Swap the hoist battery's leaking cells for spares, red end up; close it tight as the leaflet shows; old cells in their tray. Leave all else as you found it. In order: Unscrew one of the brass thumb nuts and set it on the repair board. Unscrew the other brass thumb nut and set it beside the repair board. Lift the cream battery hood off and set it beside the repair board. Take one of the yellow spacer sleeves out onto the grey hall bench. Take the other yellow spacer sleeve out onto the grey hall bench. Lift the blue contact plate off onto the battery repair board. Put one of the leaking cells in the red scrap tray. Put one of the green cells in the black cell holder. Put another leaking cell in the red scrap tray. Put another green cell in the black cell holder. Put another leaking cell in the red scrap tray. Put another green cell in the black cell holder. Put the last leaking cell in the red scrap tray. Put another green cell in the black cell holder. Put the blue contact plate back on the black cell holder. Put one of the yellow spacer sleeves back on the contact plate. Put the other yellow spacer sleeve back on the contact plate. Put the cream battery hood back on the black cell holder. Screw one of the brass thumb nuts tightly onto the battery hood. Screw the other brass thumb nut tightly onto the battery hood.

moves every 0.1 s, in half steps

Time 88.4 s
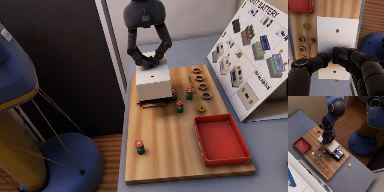C539 R494577379499600501400499498010t500483676i515515678m485515678e421461302

R517504393e453484481
R517508395e462496477
R515520397e474518469
R514532398e482526469
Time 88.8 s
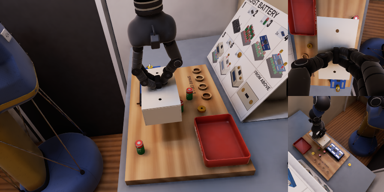C539 R498580356499600501400499498010t500483676i515515678m485515678e411461296

R513544403e489530470
R512552415e498532475
R506564447
R501572480t500518492i500486494m500486494
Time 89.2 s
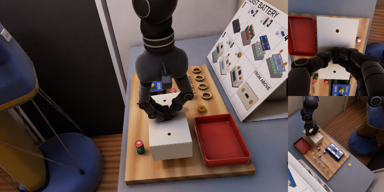C539 R501592338499600501400499498010t500483676i515515678m485515678e409468290

R497558497t500506497i500495498m500495498
R496534502t500499500i500501500m500501500
R496514502t500498500i500502500m500502500
Rt500497500i500503500m500503500
